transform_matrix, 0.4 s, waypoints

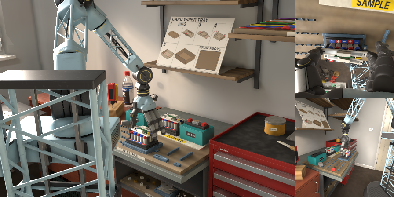R 630 -119 966, -1 1 -100, -57 -82 0, 125, tips 0 -78 176, 30 97 176, 0 70 178, -30 95 176. Base. Camera -934 -415 1633, 94 16 -31, 16 -99 -4
matrix: 0.822 -0.570 -0.008 0.630 -0.570 -0.822 0.009 -0.119 -0.011 -0.003 -1.000 0.966; gripper: 0.125; thumb: 0.000 -0.078 0.176; index: 0.030 0.097 0.176; middle: 0.000 0.070 0.178; ring: -0.030 0.095 0.176
base: 0.000 0.000 0.000

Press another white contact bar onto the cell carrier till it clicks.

matrix: 0.821 -0.570 -0.007 0.631 -0.570 -0.821 0.008 -0.120 -0.011 -0.003 -1.000 0.966; gripper: 0.110; thumb: 0.000 -0.033 0.177; middle: 0.000 0.005 0.168; ring: -0.030 0.094 0.177
